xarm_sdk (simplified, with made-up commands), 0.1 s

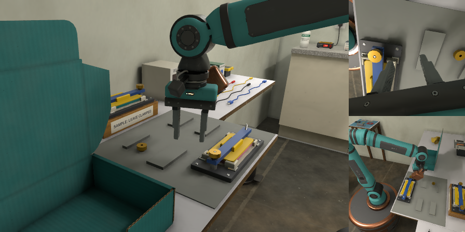R 478 -51 884, -1 0 -100, 100 3 -1, 49. Camera 386 539 1160, 20 -91 -36, -97 -23 3
arm.set_servo_cartesian([478.2, -51.2, 883.8, -179.6, -0.1, 91.7])
arm.set_gripper_position(380)

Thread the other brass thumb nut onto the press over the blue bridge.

arm.set_servo_cartesian([530.3, -65.0, 883.6, -180.0, 0.1, 122.7])
